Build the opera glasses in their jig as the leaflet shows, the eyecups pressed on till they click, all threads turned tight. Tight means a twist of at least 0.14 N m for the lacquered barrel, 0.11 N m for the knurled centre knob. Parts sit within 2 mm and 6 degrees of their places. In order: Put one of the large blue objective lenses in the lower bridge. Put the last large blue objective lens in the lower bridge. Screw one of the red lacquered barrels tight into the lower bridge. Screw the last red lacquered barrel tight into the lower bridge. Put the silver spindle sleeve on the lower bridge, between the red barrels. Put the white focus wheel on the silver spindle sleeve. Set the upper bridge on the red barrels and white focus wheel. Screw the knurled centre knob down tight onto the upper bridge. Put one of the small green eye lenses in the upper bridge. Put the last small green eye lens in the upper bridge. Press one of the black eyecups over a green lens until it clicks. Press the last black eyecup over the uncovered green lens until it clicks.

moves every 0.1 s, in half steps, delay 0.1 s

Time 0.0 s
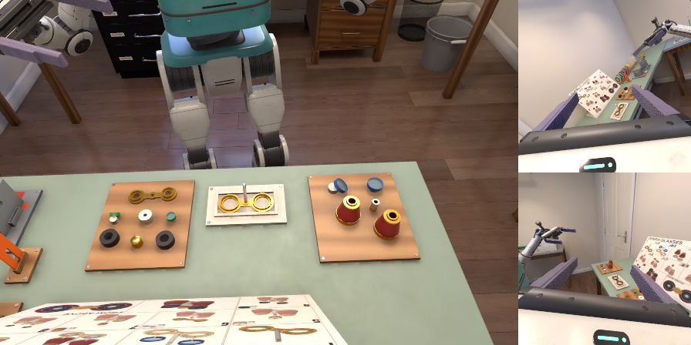C550 R424571390594507467466518408128e369614470 L533563411430507429437541566128e566611511

hold
B505500495
B518500483
B533499469
B542498460
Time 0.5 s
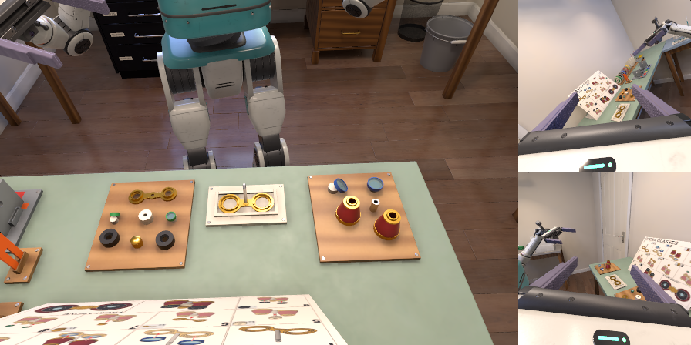C550 R423571389593507464464518409128e369614469 L532562408429507430438542567128e567611506

B541499461
R499500502 L498500500 B531499471
B514500487
R500498502
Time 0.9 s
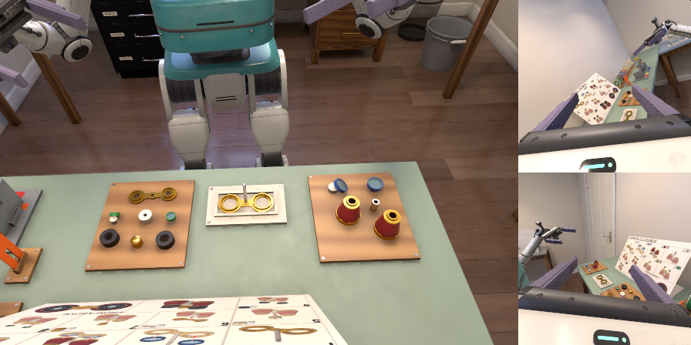C550 R415572375589507454454519413128e371614463 L525563381421507439447541574128e572611477

hold
hold
R500502498 L500500498
hold
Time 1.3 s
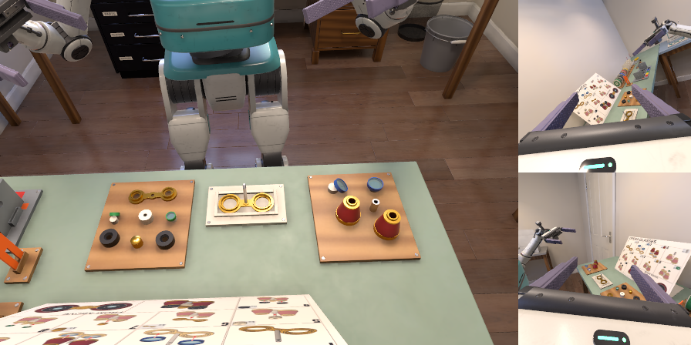C550 R415572376589507454454518413128e371614463 L525563383421507439446541574128e572611477

hold
hold
R504510493501502506460 L502514491506502499460
R509524484505504513460 L504530483516504496460
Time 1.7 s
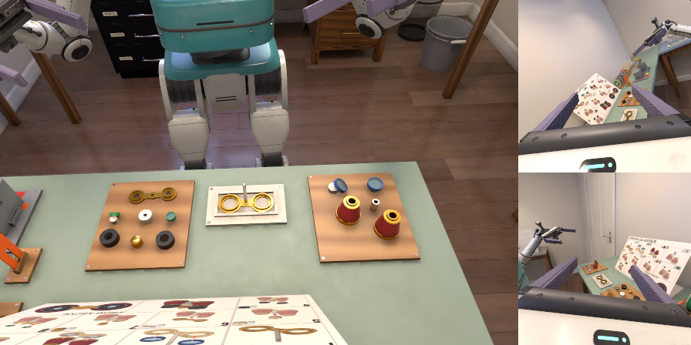C550 R415572376589507454454518413128e371614463 L525563383421507439446541574128e572611477

R516540472507506523460 L508548472525506494460
R520552463509508531460 L510564463533508490500
R523562456512510536460 L511576458537510489460
R524566453517512537460 L512580456540510487460
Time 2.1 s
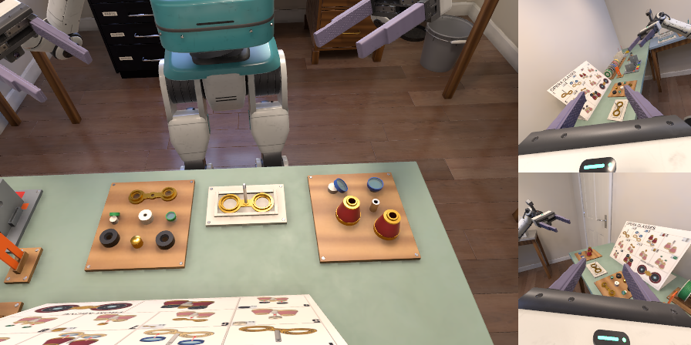C550 R418580370584523451447515416088e366612461 L527573377419521445452530582094e580606472

R526566451517512537464 L512582454540508485460
R526566451517510537500 L512582454539508483460
R524568453519510537500e459456419 L512580454539510483469e518466418
R524566453519512537500e472460406 L513580452537510483500e500478410
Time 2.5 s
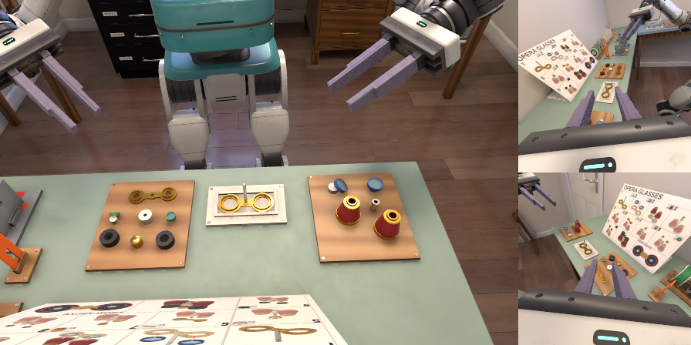C550 R425596358567555451437507423035e355603450 L530593366419547464462505592048e590595459

R523562456518512533500e490466402 L512584454537508481500e487484409
R517556459517510529500e511480405 L511584458535508482500
R514542470513508522500e520494428 L507582468527506485500
R510526481509506514500 L505580476518504488500
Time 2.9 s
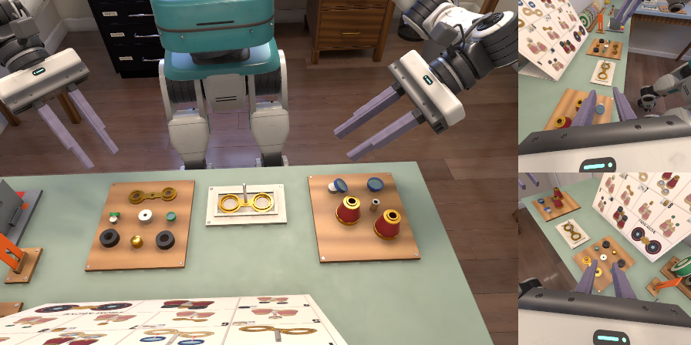C550 R429609349548575455430501429035e352596429 L532612356424563486468483593040e588592439

R504512493504502507500 L504562489
L501540498501500498500
L500520500
hold
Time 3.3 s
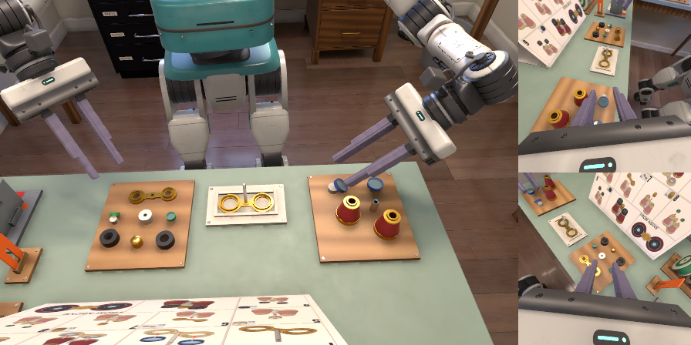C550 R430612348543579456429500430035e355596423 L533624354426567491469479593040e584593434

hold
hold
hold
L500512500
L500524500
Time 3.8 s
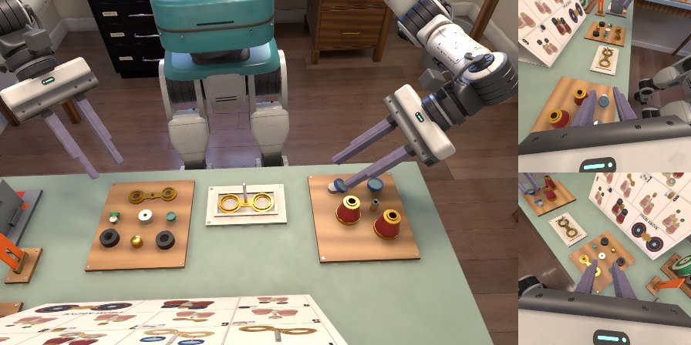C550 R430612348543579456429500430035e355596423 L533624354427567490469479593040e584593434

L500530500
L502530500
L502526500
L500520500
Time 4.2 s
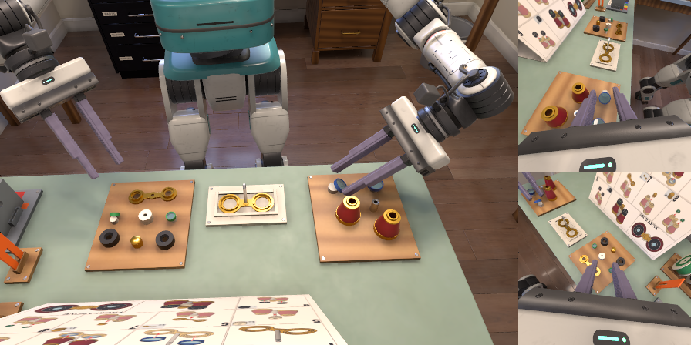C550 R430612348543579456429500430035e355596423 L533631354427567491469479593040e583595435

hold
L500504500
L500502500500500500486
hold
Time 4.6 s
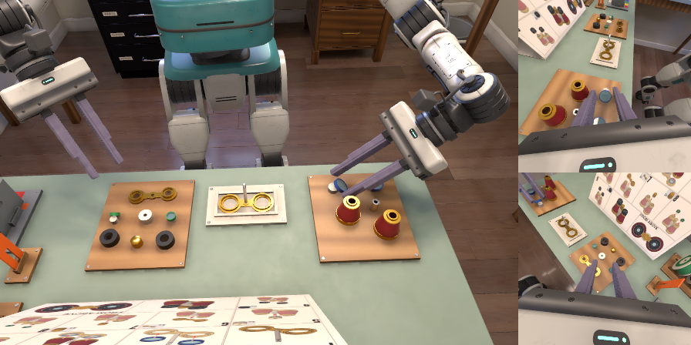C550 R430612348543579456429500430035e355596423 L533633354427567490469479593040e583595435

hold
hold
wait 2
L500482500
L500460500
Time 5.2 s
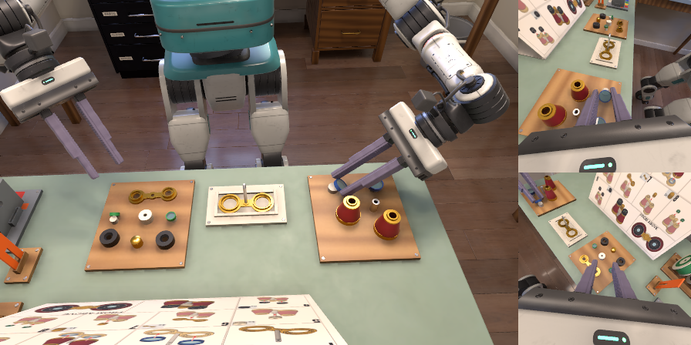C550 R430612348543579456429500430035e355596423 L533633354427567490469479593028e583596435

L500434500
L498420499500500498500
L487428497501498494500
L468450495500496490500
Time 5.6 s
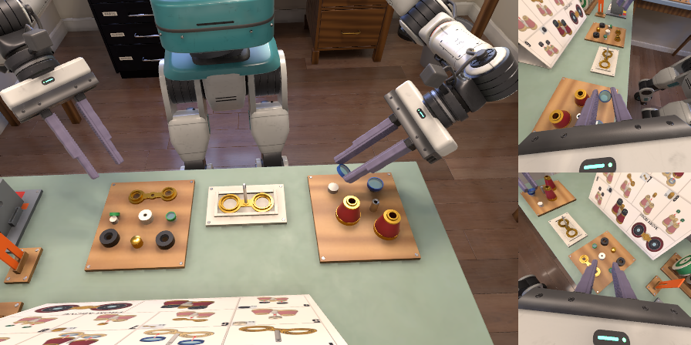C550 R430612348543579456429500430035e355596423 L533622354427567490469479593029e585592433

L442476491500494484500
L419496488500492475500e470502458
L406504485501492471500
L404506485503492469500
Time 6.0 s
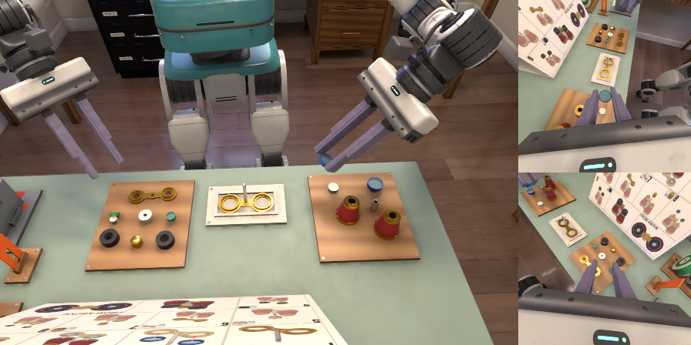C550 R430612348543579456429500430035e355596423 L521613352438577488462484591028e582590427

L404506485503490469500
L404504485503490469500
L404504485505490468500
L406506485505490470500e399476429
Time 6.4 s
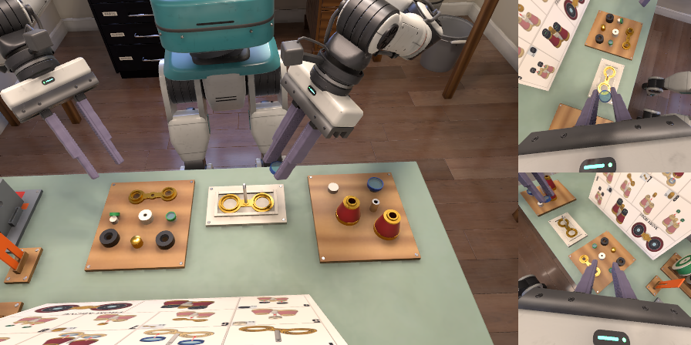C550 R430612348543579456429500430035e355596423 L499614348459590486453492588028e569587411

L417512486504492474500
L434522491503494479500
L462544494501496487500
L485562497
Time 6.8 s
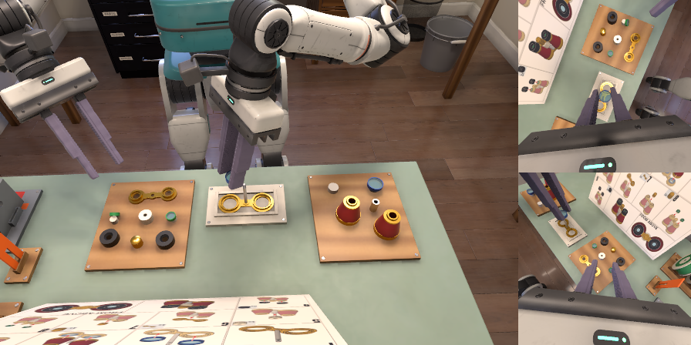C550 R430612348543579456429500430035e355596423 L481617346480597488447499585028e548581397

L498560500
L500542500500500500500
L500522500
hold
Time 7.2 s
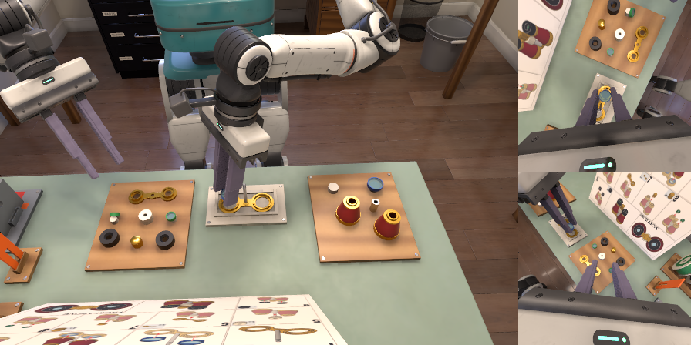C550 R430612348543579456429500430035e355596423 L479628345482598488446500584028e546585399

L500500500
hold
hold
L500510500
L500520500
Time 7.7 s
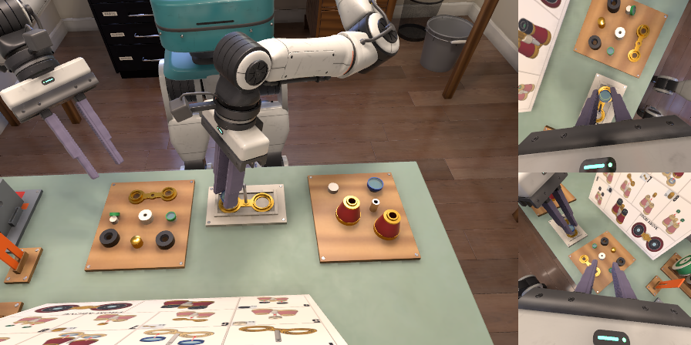C550 R430612348543579456429500430035e355596423 L479630345482598488446500584028e546586399

L500520500
L500514500
L500508500
L500504500500500500508
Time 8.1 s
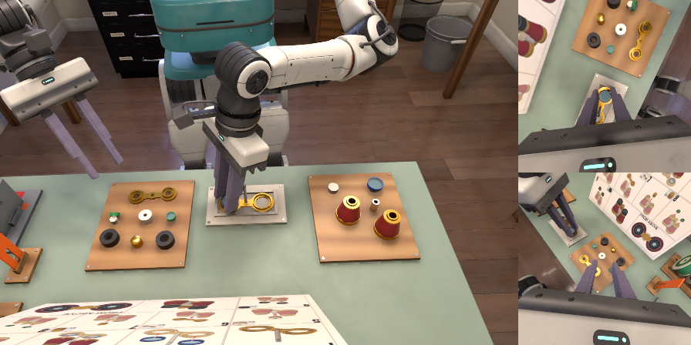C550 R430612348543579456429500430035e355596423 L479634345482598488446500584028e547587400

hold
hold
hold
hold
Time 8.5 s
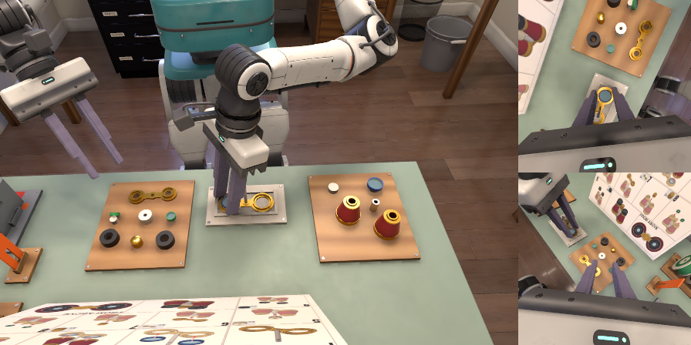C550 R430612348543579456429500430035e355596423 L479634345482598488446500584036e547587400

hold
L502480500
L504460501500498500500
L519442502499492502500e516490498
L538436504495484505503e534496506
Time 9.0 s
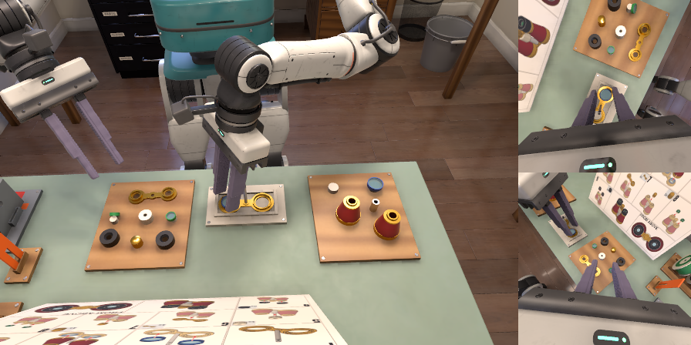C550 R430612348543579456429500430035e355596423 L479630345482598488445500584036e547586399

L567452507492474510500e561506525
L588472508491464512500e581518547
L601488510489458513500e587524564
L605496511486458511500e587524574
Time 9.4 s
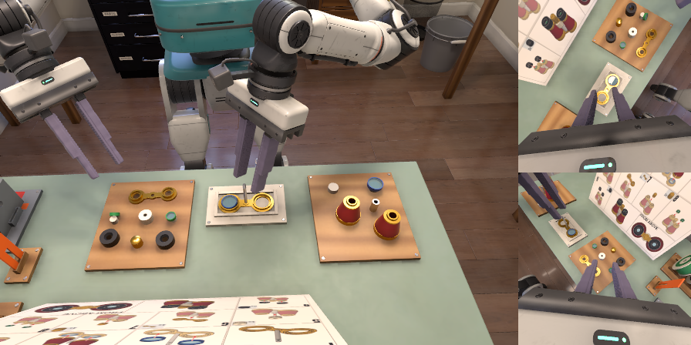C550 R430612348543579456429500430035e355596423 L490620346479596480433501574036e560587405

L605500511486458511500e582520582
L605500511484456510500e575514585
L607500510483456508500e567506587
L607500510483458506500
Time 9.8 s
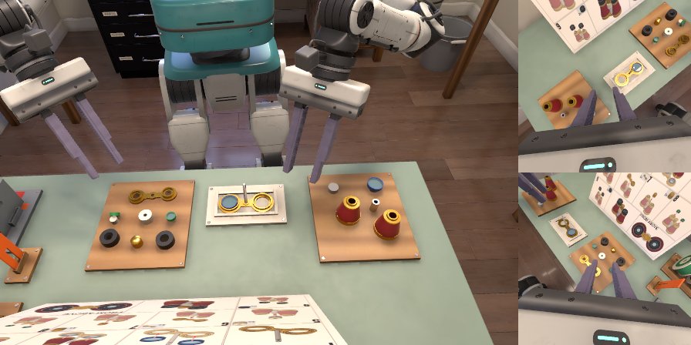C550 R430612348543579456429500430035e355596423 L516619349480589460411500545039e578591423

L605498509482458504500
L603500509482458504500
L590502508484462502500
L572508508488470501500
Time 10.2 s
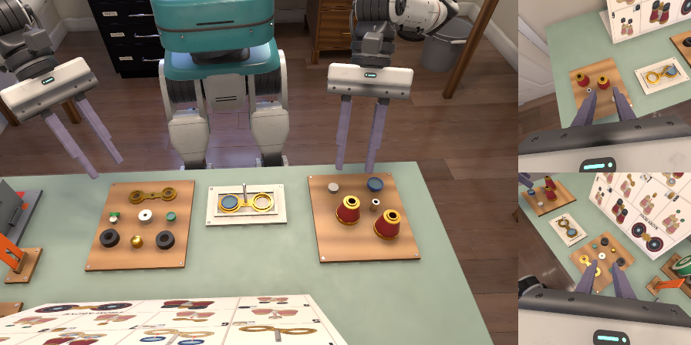C550 R430612348543579456429500430035e355596423 L540618351492582444401500513039e590590443

L544518504492482500500
L521524501496492499500
L506518501
hold
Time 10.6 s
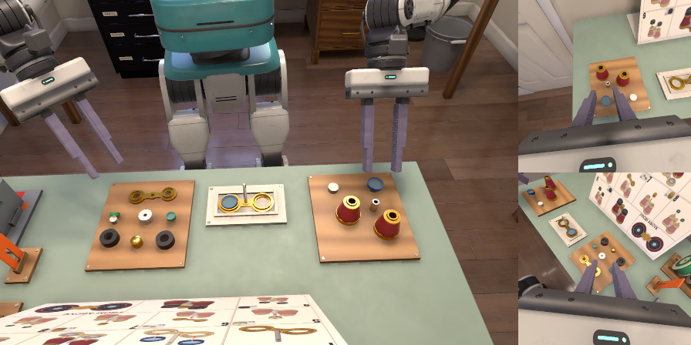C550 R430612348543579456429500430035e355596423 L551622352501578437400500498039e594589452

L500502500
hold
hold
L500512500
L500524500
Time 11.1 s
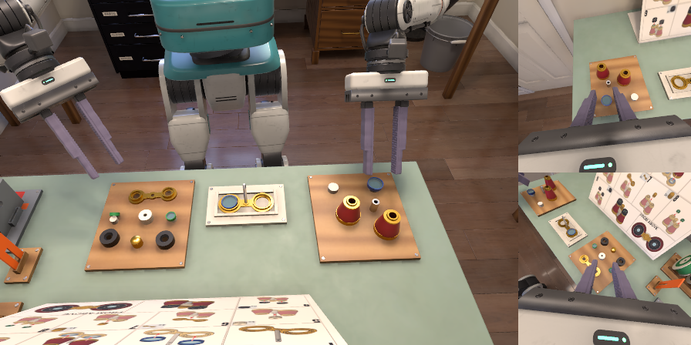C550 R430612348543579456429500430035e355596423 L551623352501578437400500498039e594589453

L500530500
L498532500
L498526500
L500520500
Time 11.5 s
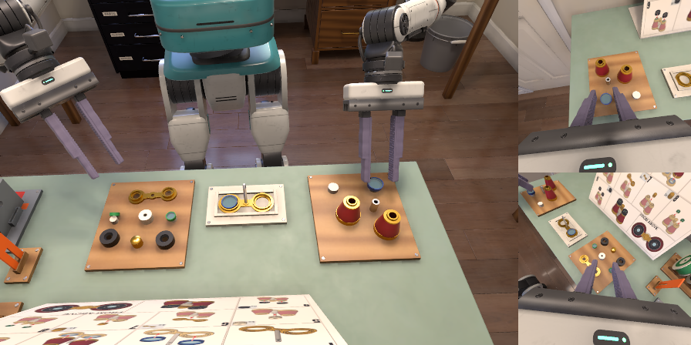C550 R430612348543579456429500430035e355596423 L551629352501578438400500498039e593591454

hold
L500504500
hold
L500500500500498500487
